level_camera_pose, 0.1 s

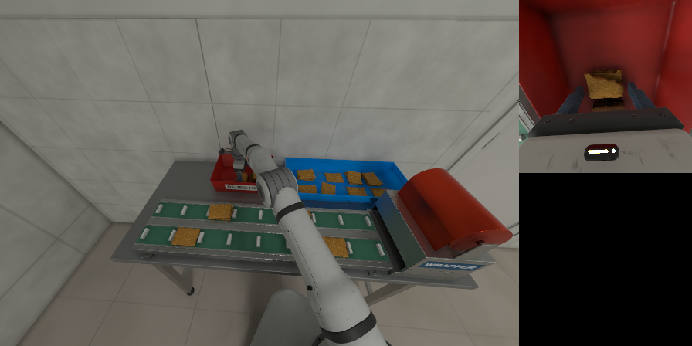R -95 641 655, 1 100 -1, 7 1 100, 82. Base. Head 29 44. Camera 686, 0 69 72, 100 0 0
R476660414501600499507501600082 B500500500 E500500

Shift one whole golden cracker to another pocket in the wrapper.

R476654413500600499507501600082
